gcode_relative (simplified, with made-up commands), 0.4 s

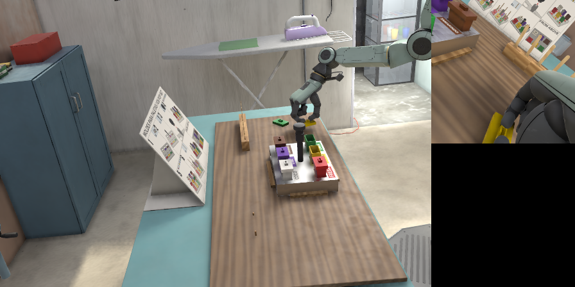R 557 5 43, -6 8 -99, 80 60 0, 5, tips 22 37 128, 24 70 130, 8 52 84, -13 48 75. Base. Camera 205 1487 724, 41 -80 -44, -91 -40 -12

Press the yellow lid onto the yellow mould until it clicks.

G91 G1 X-15.6 Y48.2 Z22.4 A-0.2 B0.1 C-16.2 S0.0
M100 (thumb) 0.1 2.2 -1.5
M100 (index) 0.4 -1.3 0.0
M100 (middle) 0.1 0.1 -5.2
M100 (ring) 0.0 1.1 -4.1
